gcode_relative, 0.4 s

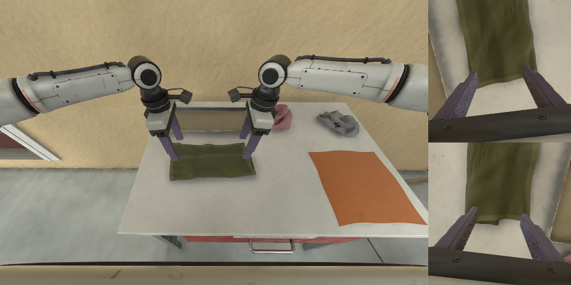R 486 -105 880, -7 13 -99, 100 0 -7, 78. L 480 127 879, -7 -12 -99, -100 1 7, 81. Base. Head 0 52. Camera 145 0 1331, 62 0 -79, 0 -100 0

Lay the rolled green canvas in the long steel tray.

T1 G91 G1 X-28.5 Y-3.3 Z-3.1 A2.1 B-3.1 C-0.2 S89.1
T2 G91 G1 X-30.7 Y2.7 Z-3.5 A-2.3 B-3.0 C0.6 S95.0
